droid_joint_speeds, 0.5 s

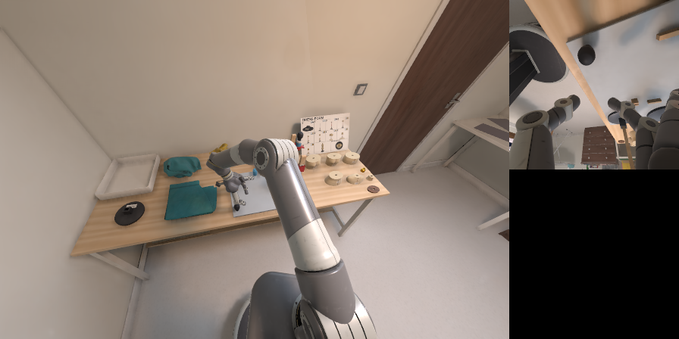R joints -23 59 25 78 -67 85 41, 562 295 134, -2 -43 -90, 100 -5 0, 49, tips 0 -37 176, 30 125 157, 0 35 178, -30 125 157. Torso joints 840. Camera 20 167 931, 69 9 -72, 13 -99 0

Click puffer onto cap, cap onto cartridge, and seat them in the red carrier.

[-0.18, 0.32, -0.08, -0.52, 0.14, 0.34, 0.22, 0.68, 0.000, 0.000, 0.000, 0.000, 0.000, 0.000, 0.000, 0.000, 0.000, 0.000, 0.000, 0.000, 0.000]
